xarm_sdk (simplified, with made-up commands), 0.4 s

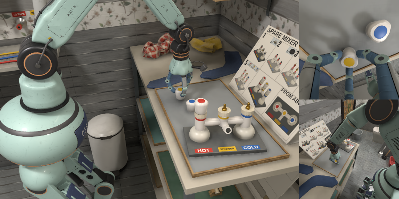R 451 154 59, 0 0 -100, -75 -66 0, 36, tips 0 -25 146, 22 13 146, -23 14 146. Base. Camera 366 -806 645, -4 84 -54, 100 1 -6
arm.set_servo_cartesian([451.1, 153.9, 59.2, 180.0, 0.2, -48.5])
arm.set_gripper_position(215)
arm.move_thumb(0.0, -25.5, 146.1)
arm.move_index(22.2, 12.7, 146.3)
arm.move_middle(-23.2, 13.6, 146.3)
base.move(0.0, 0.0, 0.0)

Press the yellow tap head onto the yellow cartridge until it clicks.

arm.set_servo_cartesian([475.7, 102.8, 113.0, 180.1, 0.3, -50.7])
arm.set_gripper_position(128)
arm.move_thumb(0.0, -16.7, 143.3)
arm.move_index(10.6, 6.2, 141.5)
arm.move_middle(-11.6, 7.0, 141.7)
